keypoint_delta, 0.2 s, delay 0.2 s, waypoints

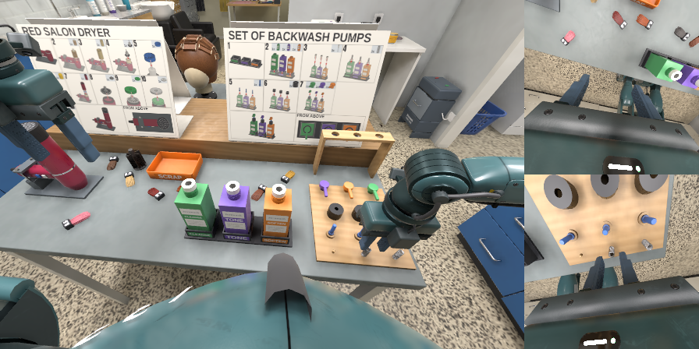R 237 408 188, 0 100 -1, 100 0 -7, 28. L -323 209 251, 0 100 1, 100 0 -3, 76. Base. Head 5 46. Camera 466, 0 72 69, 100 0 0

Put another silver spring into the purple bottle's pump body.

R501521502500500500500500500 L500500500 B500500500
